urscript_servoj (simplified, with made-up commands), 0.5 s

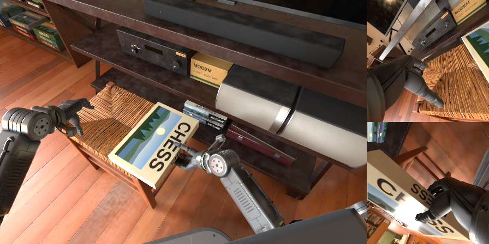R joints -10 12 -14 108 38 -51 142, 458 -76 306, 70 71 -3, -2 -3 -100, 59, tips 12 3 104, 17 74 105, 3 75 105, -10 76 102, -23 74 92. L joints 25 35 -23 101 39 -59 5, 584 207 415, 21 -9 -97, -90 36 -23, 81, tips 13 11 103, 18 -85 105, 3 -90 105, -11 -90 102, -24 -88 86. Torso joints 394. Camera 124 -17 916, 59 -14 -80, -24 -97 0
right: servoj([-0.1757, 0.2102, -0.2359, 1.8855, 0.6584, -0.8980, 2.4798])
right: rq_move(67)
right: set_thumb([0.012, 0.003, 0.104])
right: set_index([0.017, 0.074, 0.105])
right: set_middle([0.003, 0.075, 0.105])
right: set_ring([-0.010, 0.076, 0.102])
right: set_little([-0.023, 0.074, 0.092])
left: servoj([0.4287, 0.6140, -0.3957, 1.7708, 0.6748, -1.0252, 0.0939])
left: rq_move(0)
left: set_thumb([0.013, 0.011, 0.103])
left: set_index([0.018, -0.085, 0.105])
left: set_middle([0.003, -0.090, 0.105])
left: set_ring([-0.011, -0.090, 0.102])
left: set_little([-0.024, -0.088, 0.086])
set_torso([0.394])

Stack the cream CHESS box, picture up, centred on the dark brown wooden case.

right: servoj([-0.1149, 0.2022, -0.2862, 1.8401, 0.6233, -0.8881, 2.5303])
right: rq_move(123)
right: set_thumb([0.013, 0.012, 0.104])
right: set_index([0.017, 0.064, 0.105])
right: set_middle([0.003, 0.066, 0.105])
right: set_ring([-0.010, 0.066, 0.102])
right: set_little([-0.023, 0.065, 0.092])
left: servoj([0.4287, 0.6146, -0.3952, 1.7722, 0.6755, -1.0261, 0.0944])
left: set_thumb([0.012, 0.010, 0.103])
left: set_index([0.019, -0.089, 0.104])
